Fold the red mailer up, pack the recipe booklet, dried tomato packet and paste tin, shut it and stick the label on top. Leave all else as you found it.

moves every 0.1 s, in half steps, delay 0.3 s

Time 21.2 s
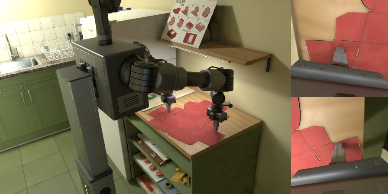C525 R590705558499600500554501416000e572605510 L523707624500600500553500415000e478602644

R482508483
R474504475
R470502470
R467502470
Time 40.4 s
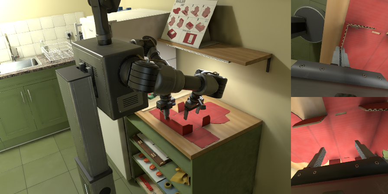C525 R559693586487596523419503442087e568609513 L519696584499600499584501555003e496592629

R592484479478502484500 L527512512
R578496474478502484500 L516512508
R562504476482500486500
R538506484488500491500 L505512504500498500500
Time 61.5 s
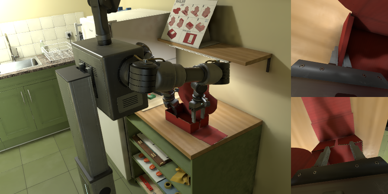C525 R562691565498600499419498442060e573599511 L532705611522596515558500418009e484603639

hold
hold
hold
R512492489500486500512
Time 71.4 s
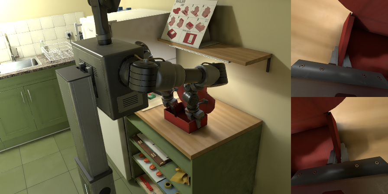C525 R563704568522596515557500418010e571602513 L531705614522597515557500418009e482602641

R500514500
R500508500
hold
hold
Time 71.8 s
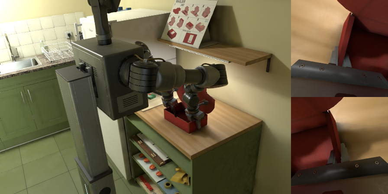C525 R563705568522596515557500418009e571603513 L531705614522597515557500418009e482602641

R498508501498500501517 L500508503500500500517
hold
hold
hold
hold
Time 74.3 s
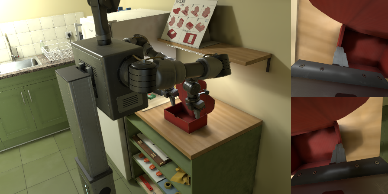C525 R562689568518597513557500418000e574591513 L531689614518598512557500418000e483591643

R503486498 L498514501
R506454495499504506510 L498508501
R518426494506522521509 L498506501
R527416490510544537515
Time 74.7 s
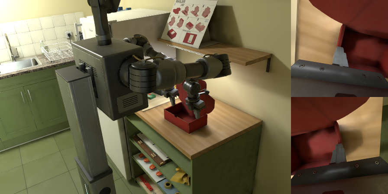C525 R562689568518598512557500418000e574591512 L531689614518598512557500418000e483591643

R536418485514558549500
R539420486517562552515
R539422486517562552500
R539422488517562552507e529492406
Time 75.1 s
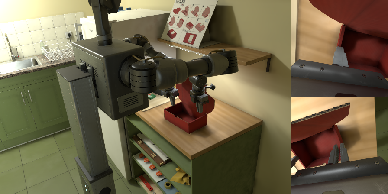C525 R566674566501599516535514407010e581584501 L531689614517598512556500417000e483590643

R539422488517562552500e522498403
R536422491517562552505e516504411 Le503496500
R530424503511562552500
R523424520507562552500
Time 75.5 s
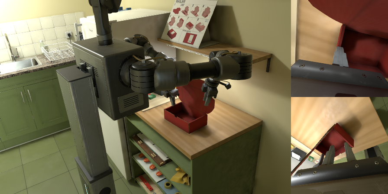C525 R574659564478592532487529405030e587582482 L531689614517598512556500417000e482591643

R508428554498562551500
R494430582493562550500
R486440588490554543500
R487454570491542534500
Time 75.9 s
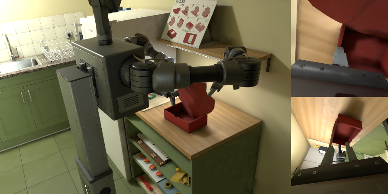C525 R579644567465580549441522422035e588584473 L531689614517598512556500417000e483590643

R494472539496524521500
R499488516
hold
R500502500500500500500
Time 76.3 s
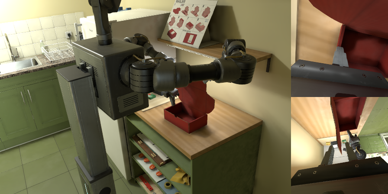C525 R576634580462574555419501442035e587584482 L531689614517598512556500417000e483589643

hold
hold
R488528521
R477552540
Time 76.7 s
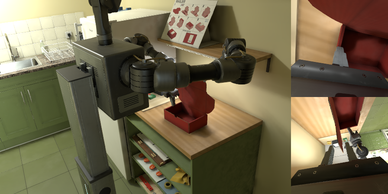C525 R576634580462574555418500443035e586584483 L531689614517598512556500417000e483590643

R471560544
R479546536500500500465
R487526520
R496512508
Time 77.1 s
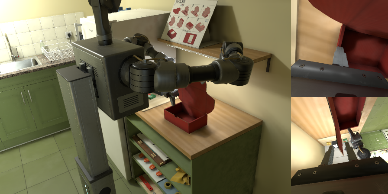C525 R573642586461574555418500443035e585589488 L531689614517598512556500417000e483590643

hold
hold
hold
hold
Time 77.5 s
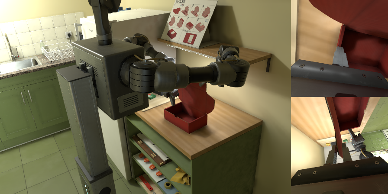C525 R571645588461574555418500443003e584591490 L531689614517598512556500417000e483590643

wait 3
R500502500502500496500
R495502496513500480500
R490504493525500464500
R486504491534500452500e511530424
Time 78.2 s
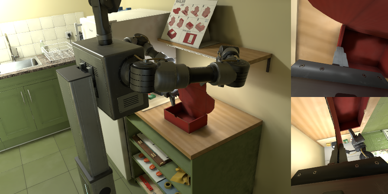C525 R571645588462574555418500443002e584591490 L531689614517598512556500417000e483590643

R486506491534498449500
R487508492536498448500
R488510491536500448500
R490512493538502447500
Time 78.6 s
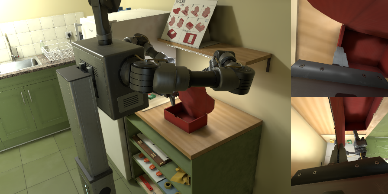C525 R569645587481570569422532446002e586596478 L531689614517598512556500417000e483589643

R491514494537502450500
R489516496537502450500
R490516497537502450500
R493518498537502450500e453600458
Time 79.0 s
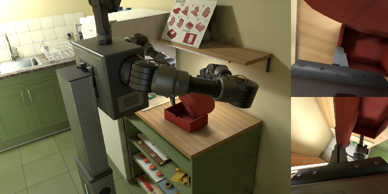C525 R566647585502555584440567457003e584607466 L531689614518598512556500417000e483589643

R494520499536502451500e446598468
R497520500536502451500
R498520501534502449500
R500522500536504448500
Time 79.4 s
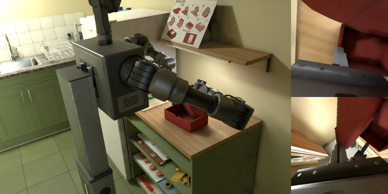C525 R564650584516530594466591476002e576625457 L531689614517598512556500417000e483590643

R501522502536504448500
R502522503536502451500
R504520505532502453500
R502514503522502469500
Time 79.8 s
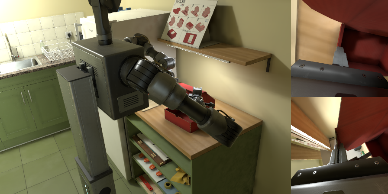C525 R564654583522500598499600500002e564641456 L531689614518598512556500417000e483589643

R501506502508502487518
R500498503492502509500e512490499
R500492503482502526532
R498486501473502540500
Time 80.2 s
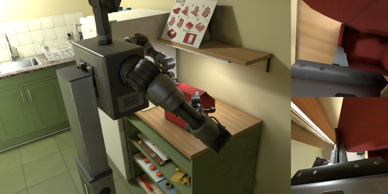C525 R564656583520481596520597515008e559647459 L531689614517598512556500417000e483589643

R499482496468500547525
R495478474465500546500
R492472446468500544500
R486464415474500535500e544422425
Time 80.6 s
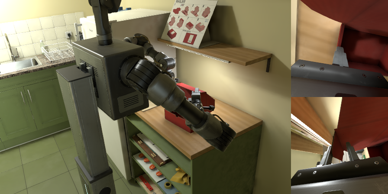C525 R564654583523500597498600500054e564641456 L531689614517598512556500417000e483590643

R485464406482500526500
R488474431489498516500
hold
R499498498
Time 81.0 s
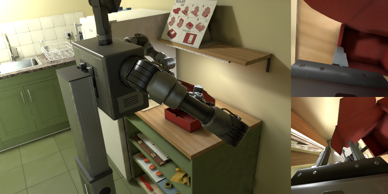C525 R561647567520524595473595482060e572628443 L531689614517598512556500417000e483590643

hold
hold
hold
R512518476476490498495 L498468501
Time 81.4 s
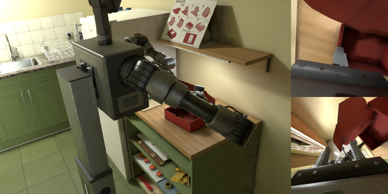C525 R561646566519525595471594480060e573625440 L531689614517598512556500417000e483590643

R526536448450482497489 L493436508500504503540
R540544427434478495500 L465438536502530509540
R538550421429476496495 L428472567504560519540
R538550421429476496500 L403498590505578524540
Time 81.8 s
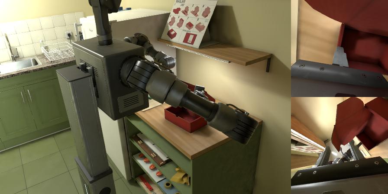C525 R563649562514538592474591466049e577616438 L531684614517598512556500417000e482586644

R538548424428476497495e533400548 L400504597506582525540
R539548426428476497500e530414563 L400508597506584525540
R541546424429476496496e525426576 L402506593506584525540
R534540432438480497500 L403506590505584526536e430494533
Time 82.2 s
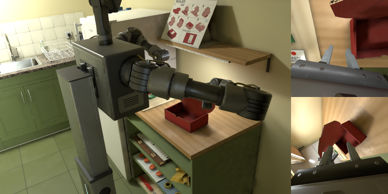C525 R569658547503573568485567428039e584595441 L515680629508599509514508401053e469579654

R528532444449484498500 L401504592508584527500e428502531
R515518466469490498500 L400506593508584527500e423510530
R505508486 L401510594506582525500e426506525
Re500498507 L408526587505576524500e432522519
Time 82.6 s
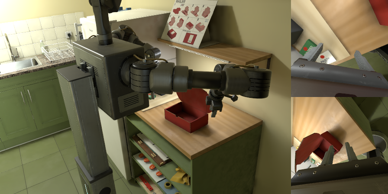C525 R576666535498594534498534406035e588584453 L497682647497599512458510410104e455577661

L421544574506566521500e444536512
L439560556505548516500
L458562541503532510500e474546502
L477542522504516505500
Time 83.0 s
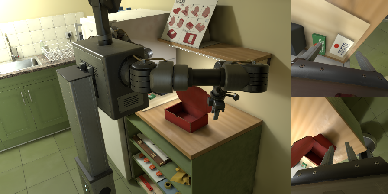C525 R577667533498596528500528404035e588583456 L479686663490598519419503441104e441581665

L490516507501506502500
hold
L500498497
hold
